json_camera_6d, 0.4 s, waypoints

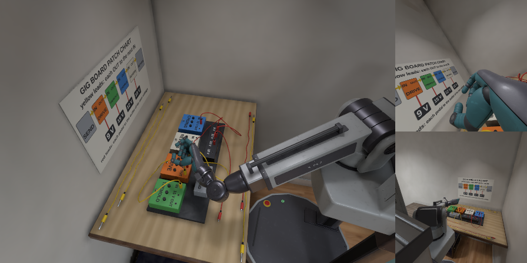R -93 69 859, -93 -14 33, 26 -89 36, 10, tips 18 28 104, 18 68 105, 6 36 87, -8 31 78, -18 32 70. Base. Camera 902, -1 -69 -72
{"arm": {"position": [-0.093, 0.069, 0.859], "rotation": [-0.243, -0.425, -0.872, 0.262, -0.894, 0.363], "gripper": 0.010, "thumb": [0.018, 0.028, 0.104], "index": [0.018, 0.068, 0.105], "middle": [0.006, 0.036, 0.087], "ring": [-0.008, 0.031, 0.078], "little": [-0.018, 0.032, 0.070]}, "base": [0.000, 0.000, 0.000]}

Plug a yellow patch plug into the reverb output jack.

{"arm": {"position": [-0.128, -0.029, 0.916], "rotation": [-0.282, 0.042, -0.959, 0.061, -0.996, -0.061], "gripper": 0.010, "thumb": [0.018, 0.027, 0.104], "index": [0.017, 0.068, 0.105], "middle": [0.006, 0.036, 0.086], "ring": [-0.008, 0.031, 0.078], "little": [-0.018, 0.033, 0.071]}, "base": [0.000, 0.000, 0.000]}
